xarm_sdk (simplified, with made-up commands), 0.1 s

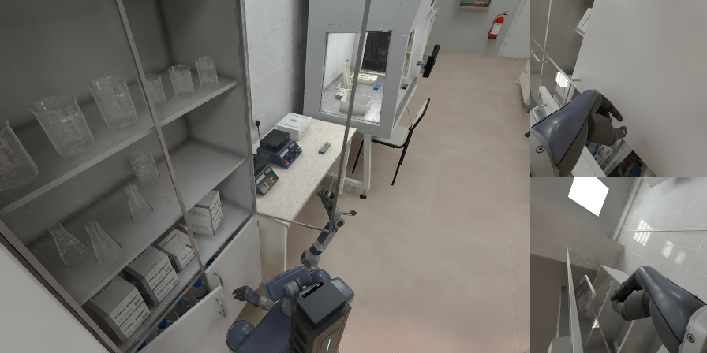R 298 -427 989, -22 69 69, 67 -41 62, 0, tips 14 39 124, 21 48 125, 4 50 125, -12 51 122, -28 53 109. L 358 107 513, 58 69 -42, -50 -10 -86, 2, tips 15 -34 125, 16 -60 125, 6 -44 74, -10 -41 66, -21 -39 60. Camera -399 364 1934, 66 -42 -62, -56 -83 -4
right.set_servo_cartesian([298.2, -426.6, 988.9, 42.0, -22.1, -139.9])
right.set_gripper_position(0)
right.move_thumb(13.6, 39.2, 123.7)
right.move_index(21.5, 48.4, 124.9)
right.move_middle(4.1, 49.7, 124.6)
right.move_ring(-12.3, 51.0, 121.8)
right.move_little(-27.7, 52.7, 108.8)
left.set_servo_cartesian([357.7, 106.7, 512.6, -116.3, 16.7, -48.1])
left.set_gripper_position(21)
left.move_thumb(14.7, -34.3, 124.6)
left.move_index(15.7, -59.5, 125.4)
left.move_middle(6.2, -43.8, 73.9)
left.move_ring(-10.2, -40.7, 66.0)
left.move_little(-21.2, -39.1, 59.6)

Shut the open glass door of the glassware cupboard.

right.set_servo_cartesian([297.8, -425.8, 990.1, 41.9, -22.1, -139.8])
right.move_thumb(14.5, 42.2, 122.7)
right.move_index(21.4, 49.5, 124.9)
right.move_middle(4.2, 49.0, 125.1)
right.move_ring(-12.3, 51.2, 121.8)
right.move_little(-27.6, 52.6, 108.7)
left.set_servo_cartesian([357.6, 106.5, 512.8, -116.3, 16.6, -48.1])
left.set_gripper_position(19)
left.move_thumb(14.6, -34.4, 124.6)
left.move_index(15.6, -59.4, 125.4)
left.move_middle(6.5, -43.5, 73.6)
left.move_ring(-10.3, -40.8, 66.0)
left.move_little(-21.4, -39.3, 59.3)
